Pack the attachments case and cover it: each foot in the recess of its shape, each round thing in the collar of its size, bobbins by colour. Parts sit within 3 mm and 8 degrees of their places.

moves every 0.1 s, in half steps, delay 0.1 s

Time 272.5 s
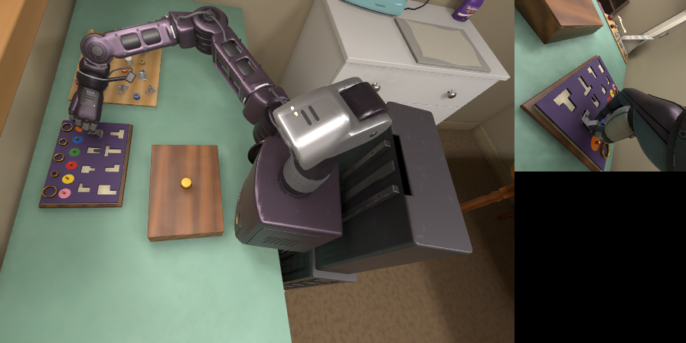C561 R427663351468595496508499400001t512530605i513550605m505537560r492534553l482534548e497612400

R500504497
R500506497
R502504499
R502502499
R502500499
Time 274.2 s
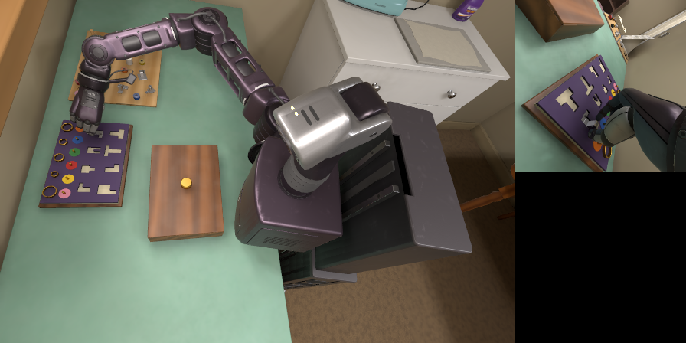C561 R427664351468594496508499400008t513524605i513554605m505537561r492534554l482534548e497612400

R511456556500508500500m500500501l500499501
R516466583501512502500e543488525
R518480596501514502500
R517492601501516502500
R517504601503516500500
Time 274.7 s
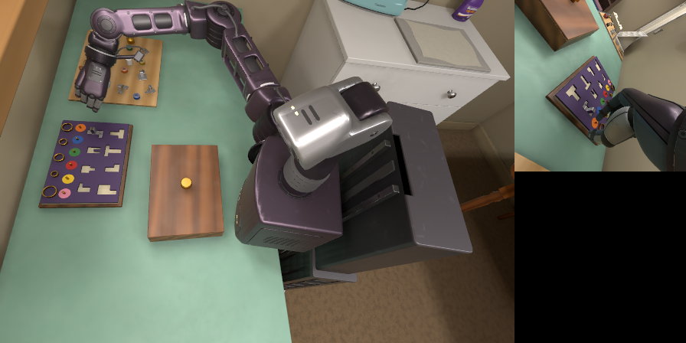C561 R430655366466594499501499400009t512524605i513555605m505537562r492534555l482533550e505609404

R517516599503514500500
R517528591503514500500
R512540571500512500500
R509544546500508500500
R504538522
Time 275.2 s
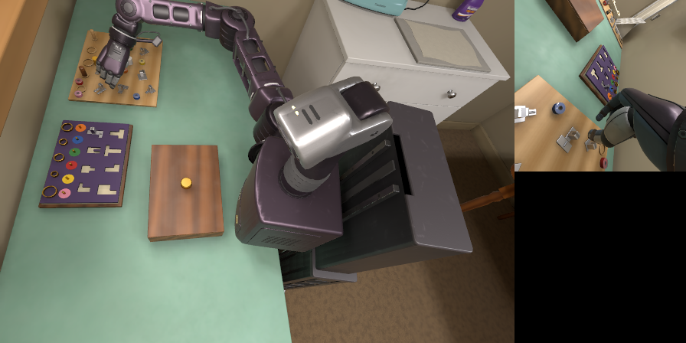C561 R434660390466594503489500401009t512524605i513555605m505537562r492534555l482533550e514613408

R502526506
R500518497
R502512496
R500506497
hold
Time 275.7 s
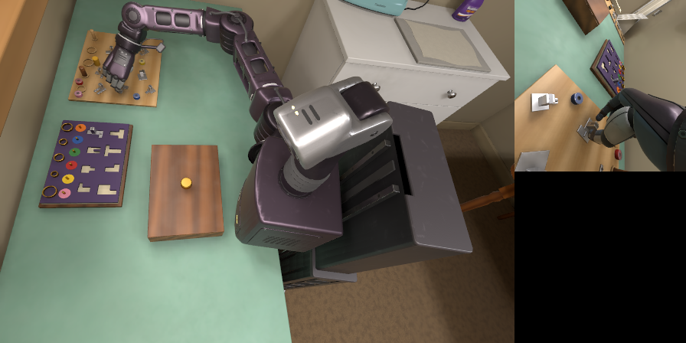C561 R434667393466594504487500401009t512524605i513555605m505537562r492534555l482533550e514616409

Re502490499
hold
hold
hold
R502500499501502502500t500506500i501495500
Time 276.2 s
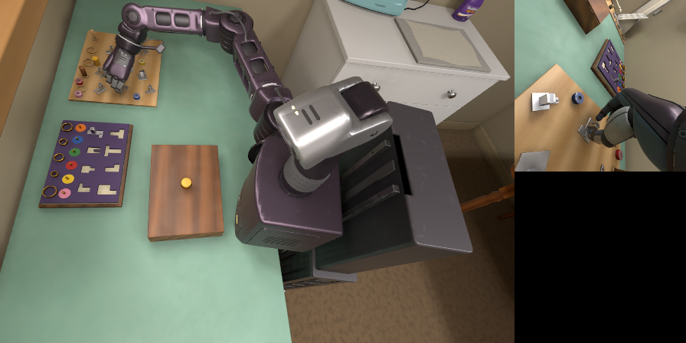C561 R434667393466594504487500401009t512524605i513555605m505537562r492534555l482533550e514615408

hold
Rt500506500i501494500
Rt500506500i500494500
Rt500501500
Rt500504498i500496498m500500499r500500499
